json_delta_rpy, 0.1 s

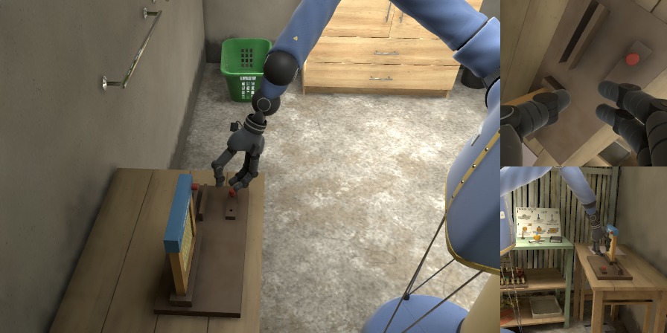R 772 113 153, 30 34 -89, -61 -65 -45, 30, tips 0 -27 176, 15 26 178, -15 26 178. Base. Camera 417 983 1023, 24 -72 -65, -95 -32 0

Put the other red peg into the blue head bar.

{"arm": {"position": {"x": 2.0, "y": -8.9, "z": -5.2}, "rotation": {"roll": -2.9, "pitch": 3.2, "yaw": -4.6}, "grip": 0.20}, "base": {"forward": 0.0, "left": -0.1, "turn_left": 0.0}}
